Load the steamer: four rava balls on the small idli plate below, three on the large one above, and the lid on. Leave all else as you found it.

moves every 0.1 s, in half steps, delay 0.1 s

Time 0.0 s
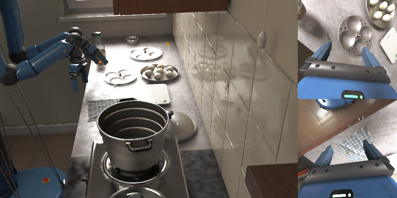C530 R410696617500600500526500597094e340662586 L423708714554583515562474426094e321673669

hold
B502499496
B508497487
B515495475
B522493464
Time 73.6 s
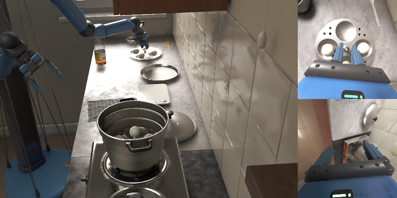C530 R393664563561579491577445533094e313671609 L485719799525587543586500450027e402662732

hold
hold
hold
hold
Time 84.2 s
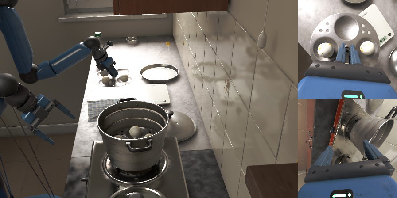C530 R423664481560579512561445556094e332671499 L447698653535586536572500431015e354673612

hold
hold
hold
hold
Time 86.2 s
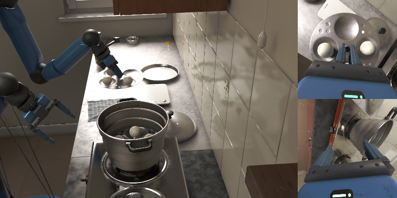C530 R423664482560579512561445557094e333671498 L460675605544586524547501412015e368671605

L525454402500520500500
L525452402499520498500
L523452403497520499500
L523454403498520501500
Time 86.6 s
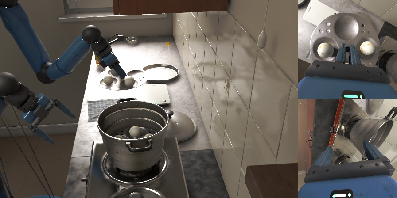C530 R423664482560579512561445557094e333671498 L466665583547587517532500405015e379666597

L524454400500522500500
L524454400500522500500
L522456400499524498500
L522460400499526498500
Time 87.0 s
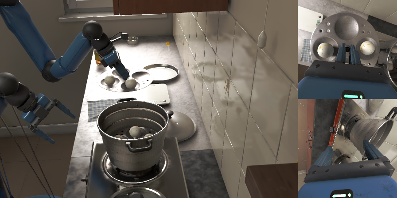C530 R423664482560579512561445557094e333671498 L471656561549587509517501401015e389659586

L519462399500528500500
L516464396498528501500
L515468394497532499500
L512472393499534498500
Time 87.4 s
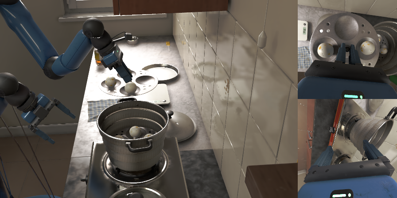C530 R423664482560579512561445557094e333671498 L476648538549587498495500400015e396650575

L510482398500534500500
L509494410498534501500
L505522445497528499500
L499544478499518498500
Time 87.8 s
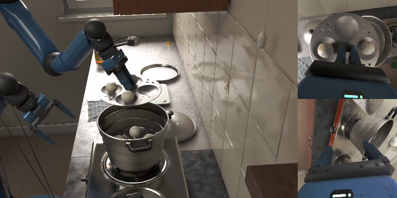C530 R423664482560579512561445557094e333671498 L478646517547587485470500405015e400642566

L497534499500510500500
hold
L499498503
hold
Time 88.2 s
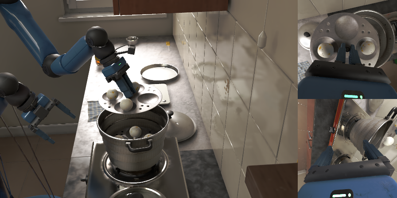C530 R423664482560579512561445557094e333671498 L478652516546587482464500407015e398645567

hold
hold
hold
hold
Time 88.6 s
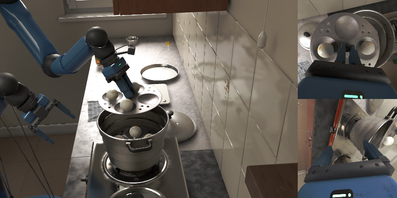C530 R423664482560579512561445557094e333671498 L478652515546587482464500407015e398645567

L498496501
hold
hold
hold
L500498487
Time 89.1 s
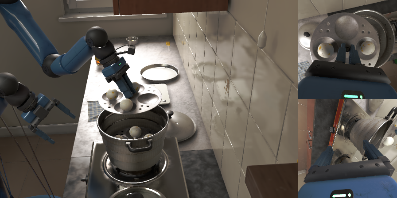C530 R423664482560579512561445557094e333671498 L478652515546587482464500407015e398645567

L502498471
L504498447
L508500428
L509500419
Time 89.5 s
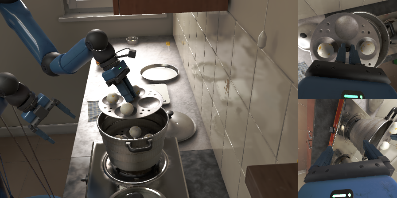C530 R423664482560579512561445557094e333671498 L479652507546587482464500407015e399641564

L508502426
L505514449
L502528477
L500536496
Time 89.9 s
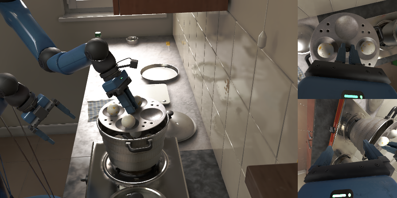C530 R423664482560579512561445557094e333671498 L481655493546587483464501407015e400633556

L499536503
L499532503
L498526501
L498522501
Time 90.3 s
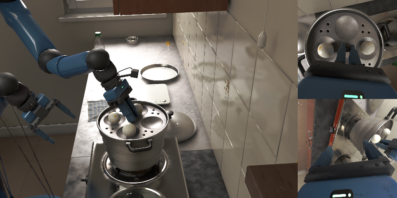C530 R423664482560579512561445557094e333671498 L481663493546587482464500407015e399635557

L498518501
L498510501
L498502501
L498500501
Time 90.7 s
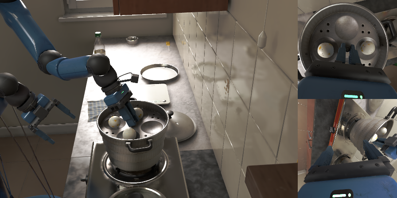C530 R423664482560579512561445557094e333671498 L481667493546587482464500407015e398636557

hold
hold
L500498500
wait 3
L500500500500500500511
hold
hold
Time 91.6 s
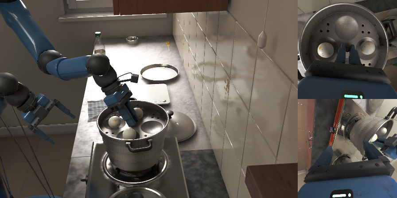C530 R423664482560579512561445557094e332671498 L481667493546587482464500407015e398636557

hold
L500494500
L500478500499496498500
L500458504499494498500
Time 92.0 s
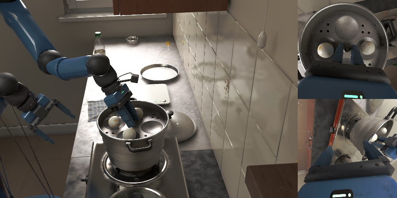C530 R423664482560579512561445557094e333671498 L481666493546587482464500407026e398636557

L503438512500492500500
L511434528500488500535
L521454554499488498500
L530480579499490498500
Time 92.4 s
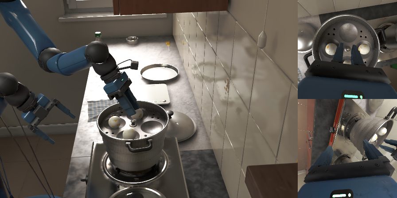C530 R422664482560579512561445557094e333671498 L482654496548586485470500405026e400633556

L536496591502490499500
L539504594502488499500
L539512594499488498500
L538518592499488498500
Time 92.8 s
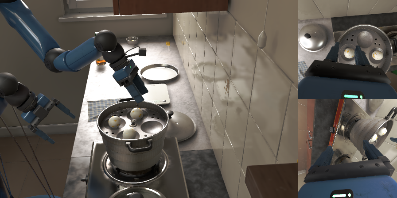C530 R423664482560579512561445557094e333671498 L490652515550586489478501402056e403637564

L537526589501486497500
L538536586501484497500
L539542583499484498500
L539546583499484498500
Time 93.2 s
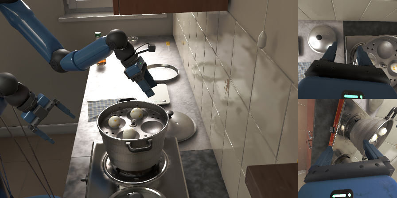C530 R422664482560579512561445557094e333671498 L498658535553585494489501401061e405643574

L536548582501484497500
L534552583501486497500
L533552582499486498500
L533552580499488498500
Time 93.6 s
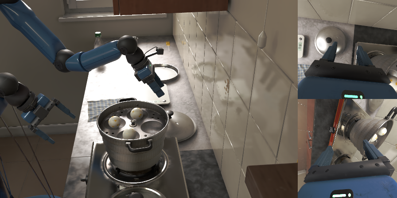C530 R423664482560579512561445557094e333671498 L507669553554584501500500400061e406646583

L530556579501490497500
L527560578501490497500
L524564570499490498500
L519570555499490498500
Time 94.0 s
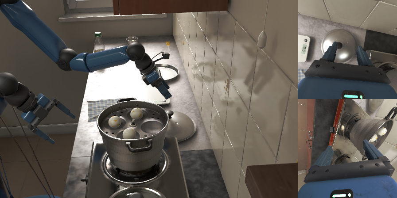C530 R423664482560579512561445557094e333671498 L514682571555584505509500400061e406648590

L511580533501490497500
L504580514501490497500
L500560504500492500500
L500534500500496500500
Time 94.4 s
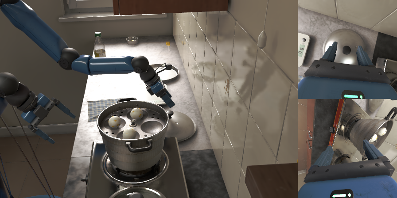C530 R423664482560579512561445557094e333671498 L517699579555583509517500401061e407648593

L499514498
L497504499
hold
hold
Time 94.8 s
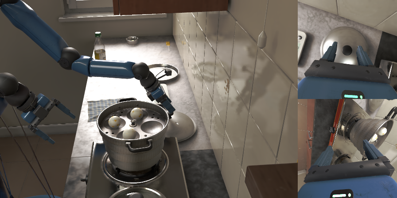C530 R423664482560579512561445557094e333671498 L517704579555583510519500402061e407648593

L500508500
L501520497
L501532497
L500538496
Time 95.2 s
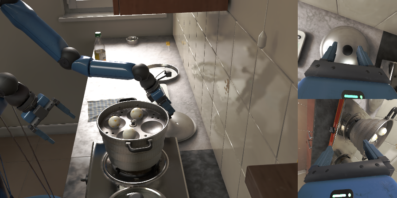C530 R422664482560579512561445557094e333671498 L517706579555583510519500402061e408648593

L501532497
L500522500
L498512501
hold
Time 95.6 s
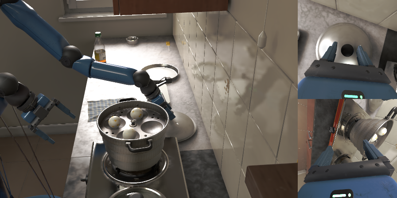C530 R423664482560579512561445557094e333671498 L517713579555583510519500402061e409646592

hold
L500498500500500500460
L500500500500500500460
L500500500500500500460
hold
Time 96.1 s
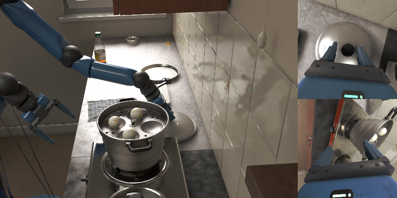C530 R423664482560579512561445557094e333671498 L517714579555583510519500402060e409646592

L500498500500500500460
L500498500500500500461
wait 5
L500482500
L499460498500504500500
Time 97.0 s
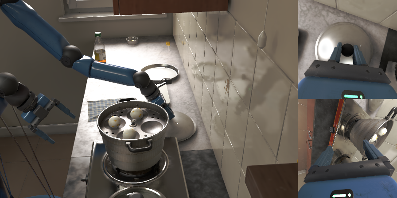C530 R423664482560579512561445557094e333671498 L517714579555583510519500402036e410645592

L499432498500510500500
L497408499499512498500
L499394498499512498500
L497396499500514500500
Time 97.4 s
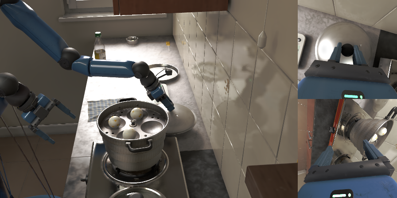C530 R423664482560579512561445557094e333671498 L517700578556583507513500401036e406649594

L491398495500512500500
L481402491500510500500
L466408485502510499500
L453412480502508499500
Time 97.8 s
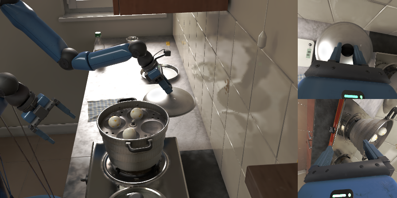C530 R423664482560579512561445557094e333671498 L514678577556583501503499400036e406649594

L443416476500506500500
L439418473500504500500
L439420473500504500500
L438424471500506500500
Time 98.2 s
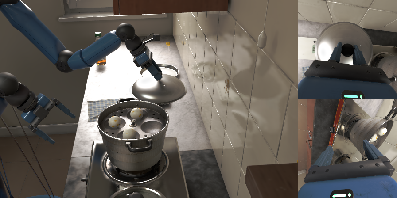C530 R423664482560579512561445557094e333671498 L503660572556583499498500400036e403651592

L442432461500508500500
L448442449500510500500
L456452434500512500500
L462464418500514500500
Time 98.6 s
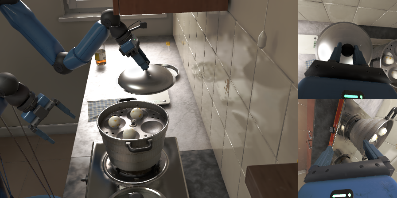C530 R423664482560579512561445557094e333671498 L490645564556583496492500400036e402651587

L468478407500518500500
L472486401500520500500
L476490396500518500500
L481492397500518500500
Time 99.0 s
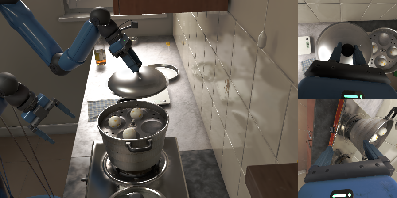C530 R423664482560579512561445557094e333671498 L483640544555583489479500402036e401648578

L483494398498516501500
L487498405498514501500
L492498426500512500500
L495496452
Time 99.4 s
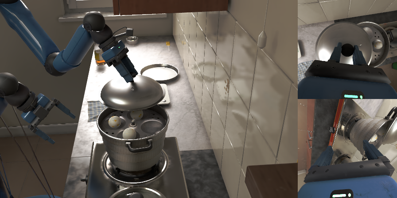C530 R423664482560579512561445557094e333671498 L479639521553583482468500405036e400643568

L497496479499502498500
L498498496
hold
hold
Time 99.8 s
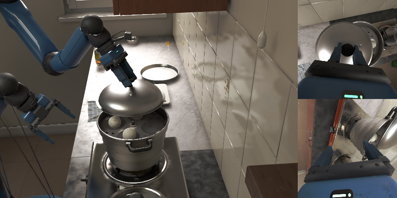C530 R423664482560579512561445557094e333671498 L479639515553583481465500406036e400641565

hold
hold
L500498487
L503498472
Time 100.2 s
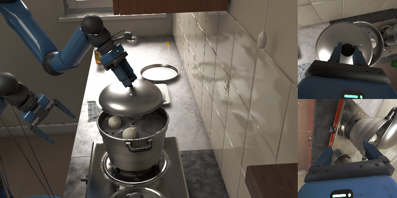C530 R423664482560579512561445557094e333671498 L479639515553583481465500406036e400641565

L504498452
L506500431
L508500421
L507500424498502501500
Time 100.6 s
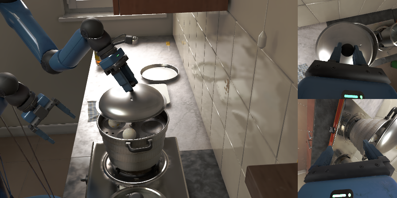C530 R423664482560579512561445557094e333671498 L480639505553583481465500406036e400636560

L505510449
L502520475
L499522494
L499518503
